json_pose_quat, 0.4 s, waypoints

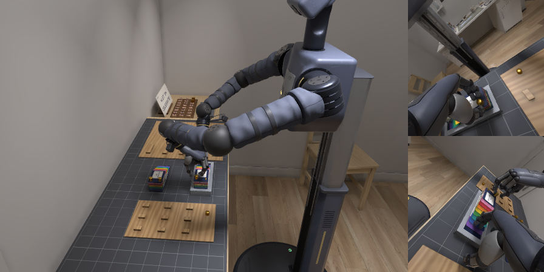R 424 -122 54, 1 2 -100, 4 100 2, 68, tips 15 5 124, 24 88 125, 6 88 125, -10 41 66, -22 39 59. L 454 71 102, 0 0 -100, 100 2 0, 20, tips 15 -29 124, 24 -64 125, 6 -64 125, -10 -40 66, -22 -39 59. Base. Camera 390 1066 802, 3 -88 -47, -100 -3 0
{"right": {"position": [0.424, -0.122, 0.054], "rotation": [0.003, 0.022, 1.000, 0.009], "gripper": 0.068, "thumb": [0.015, 0.005, 0.124], "index": [0.024, 0.088, 0.125], "middle": [0.006, 0.088, 0.125], "ring": [-0.010, 0.041, 0.066], "little": [-0.022, 0.039, 0.059]}, "left": {"position": [0.454, 0.071, 0.102], "rotation": [0.001, 0.698, 0.716, 0.001], "gripper": 0.020, "thumb": [0.015, -0.029, 0.124], "index": [0.024, -0.064, 0.125], "middle": [0.006, -0.064, 0.125], "ring": [-0.010, -0.040, 0.066], "little": [-0.022, -0.039, 0.059]}, "base": [0.000, 0.000, 0.000]}

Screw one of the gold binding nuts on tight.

{"right": {"position": [0.424, -0.123, 0.049], "rotation": [-0.002, 0.024, 1.000, 0.002], "gripper": 0.069, "index": [0.023, 0.088, 0.126], "middle": [0.006, 0.092, 0.127], "ring": [-0.010, 0.041, 0.065], "little": [-0.021, 0.040, 0.059]}, "left": {"position": [0.452, 0.072, 0.097], "rotation": [0.000, 0.365, 0.931, 0.001], "thumb": [0.015, -0.030, 0.124], "index": [0.024, -0.063, 0.125], "little": [-0.021, -0.039, 0.059]}, "base": [0.000, 0.000, -0.001]}
